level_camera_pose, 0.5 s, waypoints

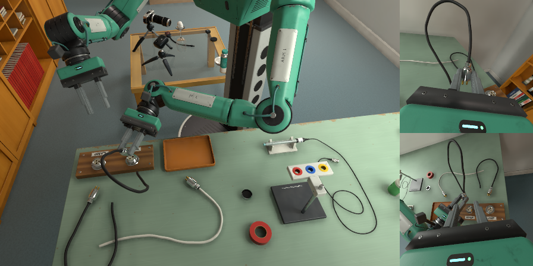R -278 480 506, 33 75 -58, -94 17 -31, 36. L -218 601 453, -37 26 -89, -93 -6 37, 23. Camera 731, 0 76 65, 100 0 0
R431620377533575442406517469036 L446650363463526411407494537023

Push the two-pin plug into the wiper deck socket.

R436628368529583452405520478036 L442645368462509408407497538000
